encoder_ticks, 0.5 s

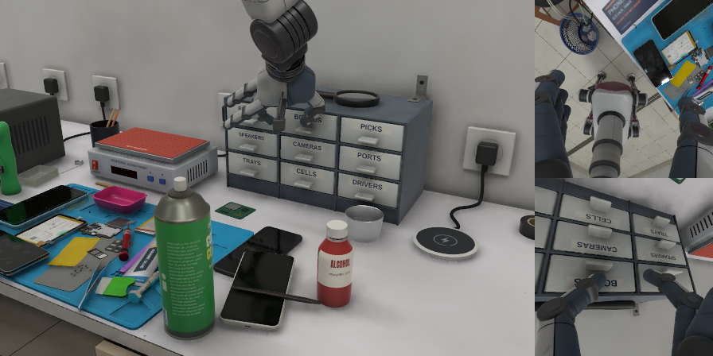R joints 126 30 -34 92 -59 29 -41, 547 -643 175, 63 -23 -75, 35 94 0, 43, tips 0 -30 145, 23 103 129, 0 31 147, -23 103 129. L joints 117 1 64 78 120 72 -23, 528 -48 285, 0 0 -100, 0 -100 0, 126, tips 0 76 145, 23 -74 147, 0 -74 147, -23 -74 147. Torso joints 238. Camera -356 -352 453, 89 -25 -38, -27 -96 0
3487,2391,1664,3099,1372,2376,1577,43,0,-30,145,23,103,129,0,31,147,-23,103,129,3377,2065,2777,2939,3413,2873,1782,126,0,76,145,23,-74,147,0,-74,147,-23,-74,147,238

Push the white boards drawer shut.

3542,2338,1617,3222,1436,2427,1513,85,0,-55,144,23,103,129,0,48,147,-23,103,129,3378,2065,2777,2940,3413,2872,1782,126,0,76,145,23,-74,147,0,-74,147,-23,-74,147,238
